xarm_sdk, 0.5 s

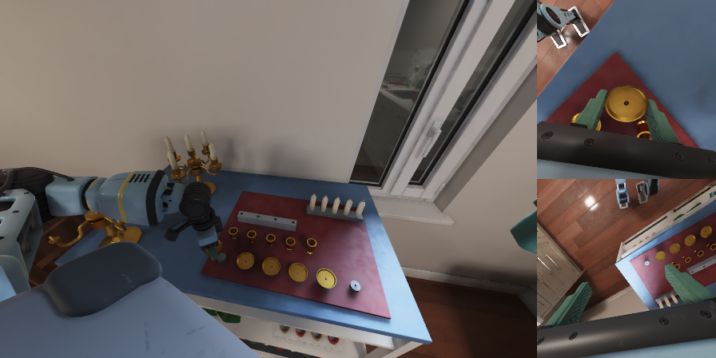R 335 -147 480, 0 0 -100, 0 100 0, 110. L 362 366 73, 1 0 -100, 60 80 0, 57. Base. Head 30 36. Camera 163 43 590, 70 40 -59, 50 -87 0
right.set_servo_cartesian([334.8, -147.0, 479.6, 179.8, 0.2, 179.9])
right.set_gripper_position(850)
left.set_servo_cartesian([361.9, 365.9, 72.8, 179.8, 0.7, 143.3])
left.set_gripper_position(439)
base.move(0.0, 0.0, 0.0)
head.move(30.1, 36.4)

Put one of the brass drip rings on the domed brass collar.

right.set_servo_cartesian([334.6, -146.6, 479.6, 179.9, 0.2, 179.9])
left.set_servo_cartesian([327.8, 460.2, 135.4, 180.0, 0.5, 143.2])
left.set_gripper_position(363)
